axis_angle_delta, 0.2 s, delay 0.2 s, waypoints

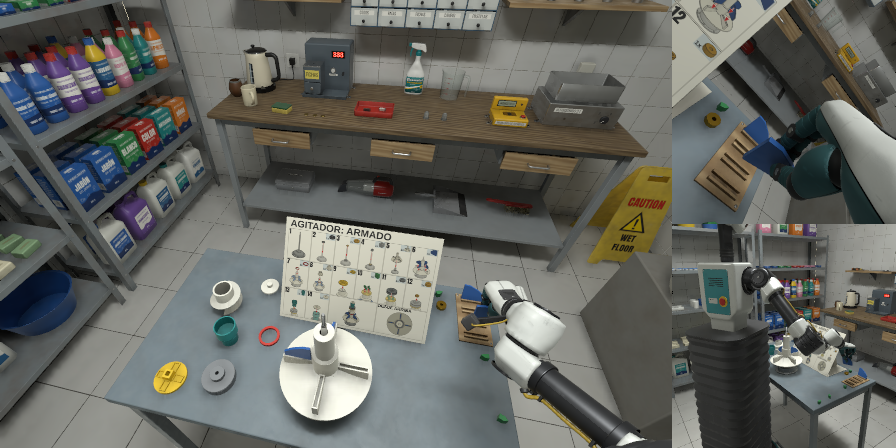R 372 -520 165, 13 -23 -96, 91 -35 21, 0, tips 15 39 124, 24 53 126, 6 54 125, -10 42 56, -22 42 51. Base. Head -18 42. Camera 69 -33 845, 71 -23 -67, -31 -95 0

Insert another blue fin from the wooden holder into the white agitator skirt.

position: 0.0 0.0 0.0; rotation: 0.39 0.53 -0.75 0.6; thumb: 0.5 4.0 -2.3; index: -0.6 -2.3 -1.2; middle: -0.2 -1.9 -1.1; ring: 0.0 0.1 0.0; little: 0.1 0.0 0.1
base: 0.3 5.7 0.1
